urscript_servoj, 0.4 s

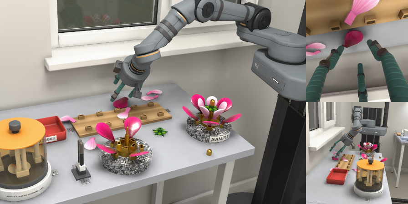R joints 57 -75 69 63 -65 71 71, 641 -166 59, 14 -61 -78, 73 60 -33, 74. Torso joints 821. Base. Camera 950 1155 746, -28 -84 -47, -96 28 7
servoj([1.0016, -1.3130, 1.2004, 1.1052, -1.1384, 1.2475, 1.2307])
rq_move(108)
set_torso([0.821])
set_base([0.000, 0.000, 0.0000])

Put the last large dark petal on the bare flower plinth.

servoj([0.7447, -1.0119, 1.2773, 0.9346, -1.1164, 1.5009, 1.1835])
